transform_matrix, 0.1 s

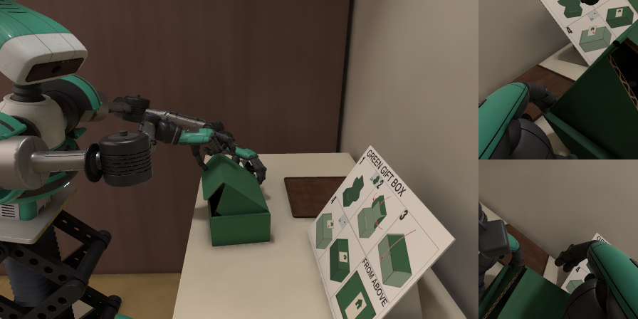R 522 130 182, 50 5 -87, 86 8 50, 80, tips 15 -1 124, 24 94 126, 6 94 126, -10 40 66, -21 39 60. L 616 207 65, 16 -35 -92, -89 36 -29, 57, tips 15 -11 125, 23 -83 125, 7 -82 125, -10 -40 66, -21 -39 60. Base. Camera 582 -920 626, 0 92 -39, 100 -1 -1
right matrix: -0.091 0.862 0.499 0.522 0.996 0.078 0.046 0.130 0.001 0.501 -0.866 0.182; gripper: 0.080; thumb: 0.015 -0.001 0.124; index: 0.024 0.094 0.126; middle: 0.006 0.094 0.126; ring: -0.010 0.040 0.066; little: -0.021 0.039 0.060
left matrix: -0.431 -0.888 0.160 0.616 -0.866 0.358 -0.349 0.207 0.253 -0.289 -0.923 0.065; gripper: 0.057; thumb: 0.015 -0.011 0.125; index: 0.023 -0.083 0.125; middle: 0.007 -0.082 0.125; ring: -0.010 -0.040 0.066; little: -0.021 -0.039 0.060
base: 0.000 0.000 0.000

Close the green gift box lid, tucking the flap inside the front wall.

right matrix: -0.090 0.858 0.506 0.530 0.996 0.080 0.043 0.131 -0.004 0.507 -0.862 0.169; thumb: 0.015 0.000 0.124; index: 0.024 0.095 0.126; ring: -0.010 0.041 0.065
left matrix: -0.433 -0.887 0.160 0.616 -0.865 0.360 -0.349 0.207 0.252 -0.290 -0.923 0.065; gripper: 0.055; thumb: 0.015 -0.011 0.124; index: 0.023 -0.080 0.125
